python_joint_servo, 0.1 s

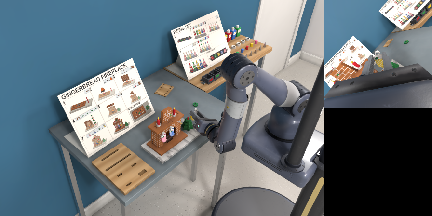R joints -69 61 114 -92 86 19, 380 216 139, 94 -32 -7, -32 -85 -42, 26. Torso joints 593. Base. Camera -286 1085 1060, 55 -54 -63, -70 -71 0
arm.servo_j([-1.208, 1.058, 1.983, -1.599, 1.497, 0.337])
arm.gripper.move(0.026)
torso.move(0.593)
base.move(0.000, 0.000, 0.000)

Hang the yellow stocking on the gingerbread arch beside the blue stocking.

arm.servo_j([-1.270, 1.130, 1.983, -1.707, 1.536, 0.183])
arm.gripper.move(0.021)
